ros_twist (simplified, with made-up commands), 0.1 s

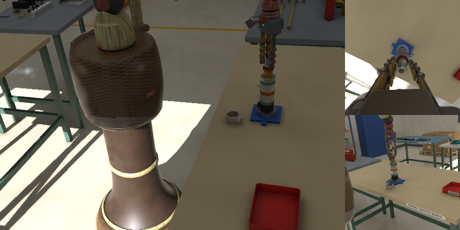R 586 291 252, 0 0 -100, 84 -55 0, 40. Base. Camera 1309 -980 978, -59 59 -55, 74 66 -9

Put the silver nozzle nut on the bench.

twist: {linear: {x: -0.001, y: 0.004, z: -0.003}, angular: {x: -0.02, y: 0.02, z: 0.13}}
gripper: {position: 0.020}
cmd_vel: {linear: {x: 0.000, y: 0.000}, angular: {z: 0.00}}
